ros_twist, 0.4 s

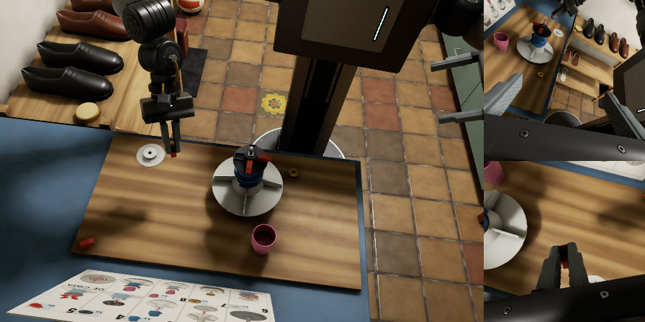R 510 -350 993, 51 20 -84, 53 -84 12, 11. L 374 188 1183, 4 -87 -49, -96 -17 22, 110. Base. Camera 997 -116 1743, -54 -8 -84, -21 98 5

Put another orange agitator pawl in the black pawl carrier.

right_twist: {linear: {x: -0.005, y: 0.149, z: 0.074}, angular: {x: -0.11, y: -0.07, z: 1.01}}
right_gripper: {position: 0.000}
left_twist: {linear: {x: 0.000, y: 0.000, z: 0.000}, angular: {x: 0.00, y: 0.00, z: 0.00}}
left_gripper: {position: 0.110}
cmd_vel: {linear: {x: 0.000, y: 0.000}, angular: {z: 0.000}}
